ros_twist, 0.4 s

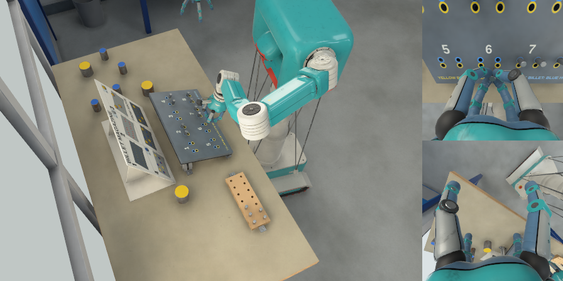R 322 -399 215, 0 0 -100, 0 100 0, 126, tips 0 -73 123, 72 0 123, 0 72 123, -72 0 123. L 402 147 102, 34 6 -94, 77 -58 24, 6, tips 0 9 123, 10 0 123, 0 -10 123, -10 0 122. Base. Camera 625 998 1303, -14 -52 -84, -97 26 0

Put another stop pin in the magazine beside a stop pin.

right_twist: {linear: {x: 0.000, y: 0.000, z: 0.000}, angular: {x: 0.00, y: 0.00, z: 0.00}}
right_gripper: {position: 0.126}
right_thumb: {thumb_x: 0.000, thumb_y: 0.000, thumb_z: 0.000}
right_index: {index_x: 0.000, index_y: 0.000, index_z: 0.000}
right_middle: {middle_x: 0.000, middle_y: 0.000, middle_z: 0.000}
right_ring: {ring_x: 0.000, ring_y: 0.000, ring_z: 0.000}
left_twist: {linear: {x: 0.010, y: -0.022, z: -0.016}, angular: {x: 0.00, y: -0.01, z: 0.00}}
left_gripper: {position: 0.000}
left_thumb: {thumb_x: 0.000, thumb_y: 0.000, thumb_z: 0.000}
left_index: {index_x: 0.000, index_y: 0.000, index_z: 0.000}
left_middle: {middle_x: 0.000, middle_y: 0.000, middle_z: 0.000}
left_ring: {ring_x: 0.000, ring_y: 0.000, ring_z: 0.000}
cmd_vel: {linear: {x: 0.000, y: 0.000}, angular: {z: 0.000}}
